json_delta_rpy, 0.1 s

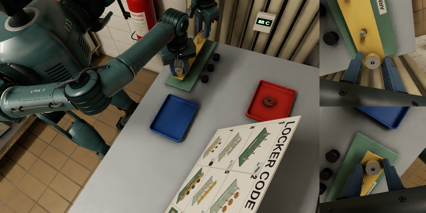R 426 172 78, 0 0 -100, -77 -64 0, 36. L 434 393 76, -1 0 -100, -85 53 0, 36. Base. Camera 650 -254 655, -33 39 -86, 89 44 -14

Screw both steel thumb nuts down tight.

{"right": {"rotation": {"roll": 0.0, "pitch": 0.0, "yaw": 10.3}}, "left": {"position": {"x": -0.1, "y": -0.1, "z": -0.4}, "rotation": {"roll": 0.0, "pitch": 0.0, "yaw": 11.8}}}
